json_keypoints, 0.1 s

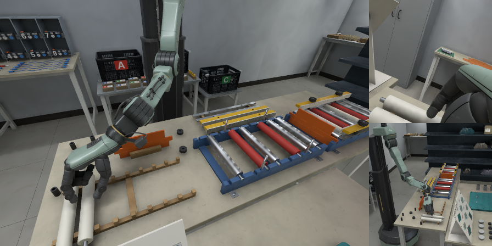R 604 -518 68, 32 -31 -90, -8 -95 30, 19, tips 20 30 149, 20 83 150, 8 53 90, -13 48 79. Base. Camera 937 -402 487, -71 38 -59, 46 89 2
{"arm": {"points": [566.5, -480.9, 175.2, 605.8, -499.7, 61.7, 602.9, -536.4, 73.3], "thumb": [19.6, 30.0, 148.7], "index": [20.2, 82.7, 150.0], "middle": [7.6, 52.7, 89.6], "ring": [-13.3, 48.2, 79.3]}, "base": [0.0, 0.0, 0.000]}

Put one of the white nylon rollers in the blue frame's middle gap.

{"arm": {"points": [567.2, -482.6, 173.1, 606.8, -502.0, 59.8, 603.8, -538.7, 71.6], "thumb": [19.5, 30.0, 148.7], "index": [20.1, 82.6, 150.5], "middle": [7.4, 52.8, 89.8], "ring": [-13.3, 48.1, 79.3]}}
